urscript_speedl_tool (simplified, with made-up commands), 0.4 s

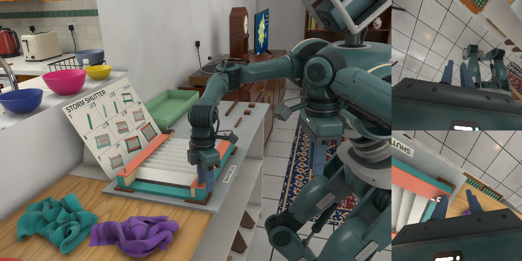R 1 524 846, 0 100 1, 39 1 -92, 44. L 236 363 633, 0 100 0, -1 0 100, 18. Base. Camera 616, -2 39 92, 100 5 0

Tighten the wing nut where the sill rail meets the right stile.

right: speedl(in_tool([-0.029, -0.076, 0.000, 0.00, 0.00, 0.00]), a=5)
right: rq_move(154)
left: speedl(in_tool([0.000, 0.000, 0.000, 0.00, 0.00, 0.00]), a=5)
left: rq_move(214)
set_base([0.000, 0.000, 0.000])
